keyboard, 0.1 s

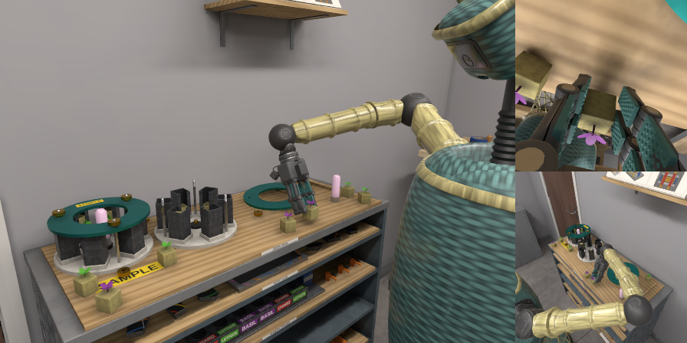R 146 421 1053, 30 89 -35, 76 0 65, 35. Base. Camera 1362, 0 28 96, 100 0 0

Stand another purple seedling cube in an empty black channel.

> a13 r21 s2 i2 q1 j2 x4
